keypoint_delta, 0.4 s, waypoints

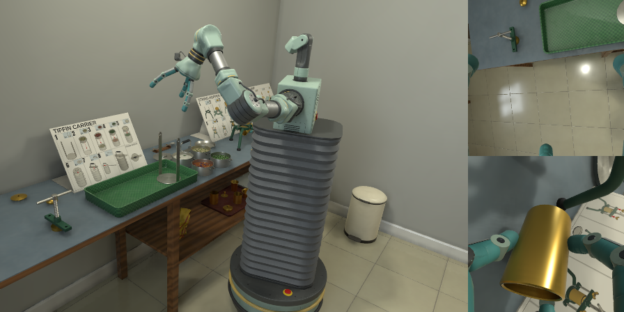R 139 732 2343, -62 68 -40, -78 -52 33, 55, tips 0 -40 147, 28 17 145, -29 18 145. L -199 302 1287, -49 87 0, 25 14 96, 142, tips 0 82 147, 71 -41 147, -71 -41 147. Base. Camera 1564, 3 38 93, 100 -7 0

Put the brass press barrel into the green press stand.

R516477491487507534519502469t500517495i493491497m509488496 L500500500500500500500500500 B500500500
